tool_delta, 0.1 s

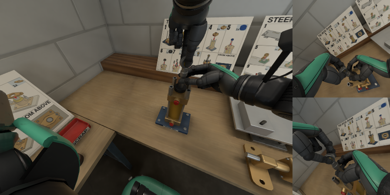R 108 193 268, -87 38 30, 32 -1 95, 7, tips 19 32 124, 29 54 124, 8 56 123, -10 43 56, -22 42 50. L 103 131 268, 0 100 2, -29 2 -96, 3, tips 21 -38 123, 24 -59 126, 7 -53 123, -10 -43 56, -22 -41 51. Base. Head 24 36. Camera 1255, -5 71 70, 100 7 0

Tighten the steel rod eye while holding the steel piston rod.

R500498499501500499493t498526490i492488495m498493498r500500500l500500500 L500501500499500502497t496479491i497517493m499507496r500499500l501501501 B500500500
